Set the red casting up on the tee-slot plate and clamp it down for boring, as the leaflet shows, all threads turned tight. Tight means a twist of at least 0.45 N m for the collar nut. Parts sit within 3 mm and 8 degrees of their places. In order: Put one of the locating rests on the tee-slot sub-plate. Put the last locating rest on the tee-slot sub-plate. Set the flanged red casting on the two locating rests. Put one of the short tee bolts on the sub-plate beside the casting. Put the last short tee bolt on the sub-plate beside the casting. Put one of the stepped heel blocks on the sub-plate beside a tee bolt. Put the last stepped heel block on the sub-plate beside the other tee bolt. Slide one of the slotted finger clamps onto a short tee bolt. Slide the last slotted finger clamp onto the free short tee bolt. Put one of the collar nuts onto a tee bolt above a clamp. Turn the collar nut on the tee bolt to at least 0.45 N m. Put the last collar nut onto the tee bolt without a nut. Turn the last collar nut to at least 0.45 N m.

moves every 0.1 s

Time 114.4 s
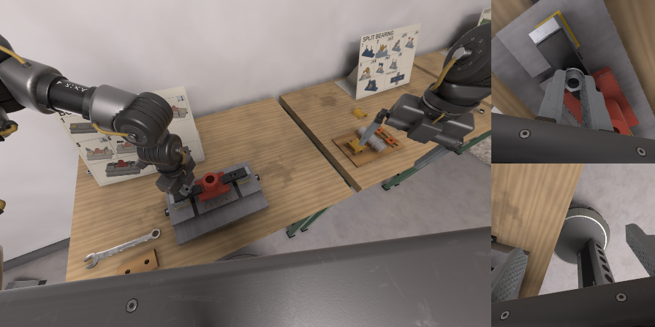C556 R585585315500600500584500445110e637500283 L454633314500600500545500590018e400536317

L499500500500557501500
L499501500500557501500
L500500500500557501500e503497500
L500500500500557501500
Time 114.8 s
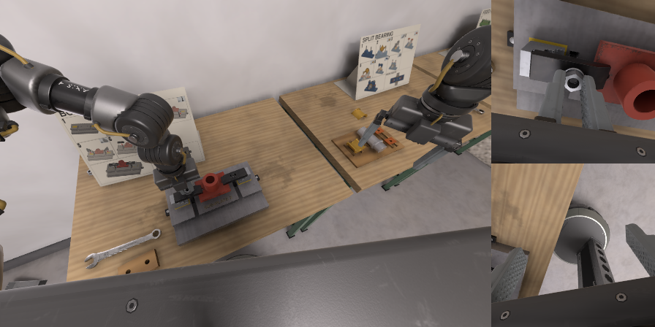C556 R585585315500600500584500445110e637500284 L454633314500600500596500529018e400535317

L499500500500558501500
L499500500500557500500e501497500
L499500500500557500500
L499500500500557501500
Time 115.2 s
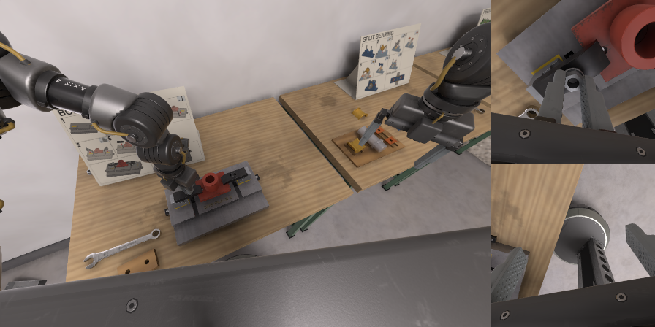C556 R585584315500600500584500445110e637500283 L454633314500600500587500450018e401534317

L500500500500557501500
L500500500500557501500e503497501
L499500500500557501500
L499500500500557500500
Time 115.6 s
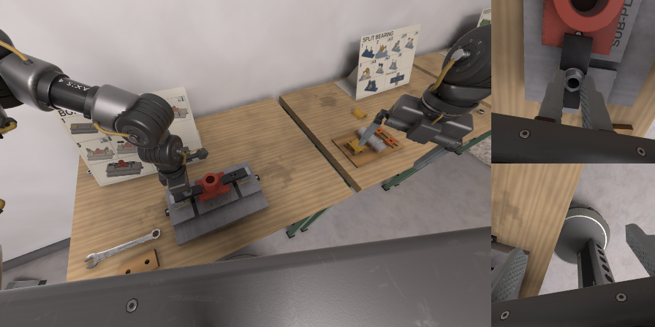C556 R585585315500600500584500445110e637500284 L454634313499600501524501403018e402534317

L499500500500557500500e501497499
L500500500500557501500
L500500500500557501500
L500500500500556501500
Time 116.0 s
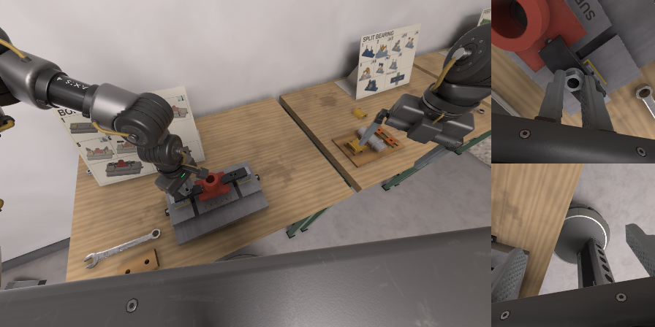C556 R586584315500600500584500445110e637500283 L454633314500600501446500416018e402532317

L500501500500557500500e502497500
L500501500500545500500
L500500500500523500500
hold
